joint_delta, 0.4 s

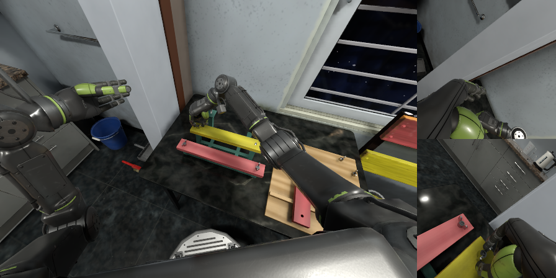R joints 56 7 -34 54 63 -81 -58, 587 -37 145, 1 0 -100, 15 99 0, 11, tips 15 31 125, 15 69 127, 7 43 74, -10 40 66, -21 39 59. L joints 30 18 9 133 50 -92 101, 476 156 433, 36 -93 -11, -84 -37 40, 96, tips 15 12 123, 21 -106 124, 4 -106 125, -13 -107 122, -28 -104 102. Torso joints 453. Base. Head -8 52. Camera 98 -9 665, 61 -9 -79, -14 -99 0

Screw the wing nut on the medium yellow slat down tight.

R486503500527479519546489t501512496i502482495m500500498r500500498l500500498 B500500500
